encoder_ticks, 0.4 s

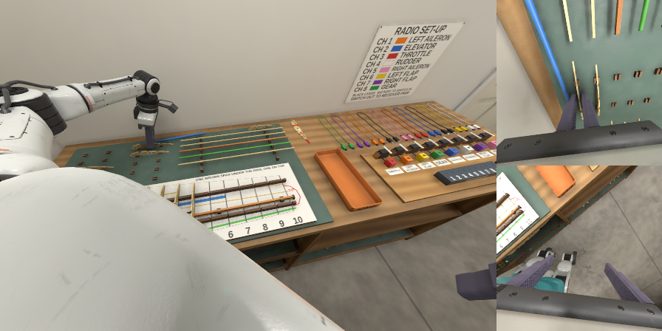R joints 131 60 -97 129 -56 98 -109, 297 -225 269, 0 0 -100, 0 -100 0, 128. L joints 67 78 -78 65 73 -90 -56, 345 692 32, -25 24 -94, -69 -72 0, 14. Torso joints 396. Base. Head 34 49. Camera 135 44 502, 55 37 -75, 56 -83 0
3535,2726,939,3517,1406,3168,805,128,2815,2939,1161,2787,2883,1023,1413,14,396,0,0,2048,2438,2602

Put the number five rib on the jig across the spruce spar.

3535,2726,939,3517,1406,3168,805,128,2814,2938,1161,2786,2883,1025,1413,0,396,0,0,2048,2437,2602
